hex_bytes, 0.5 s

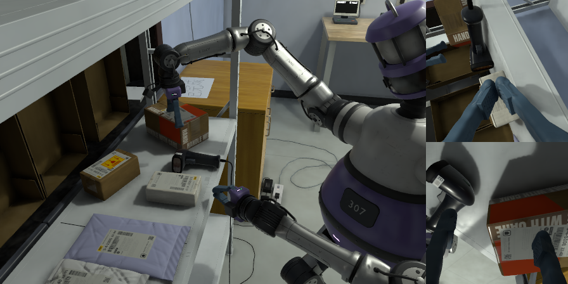R -134 527 1010, 4 100 6, -34 -4 94, 100. L 12 646 751, -59 25 77, 16 97 -20, 0. Camera 676, 0 53 85, 100 1 0

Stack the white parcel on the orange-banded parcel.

9552B28AA813964B7D0007DC7FC8538807F37FFFFF
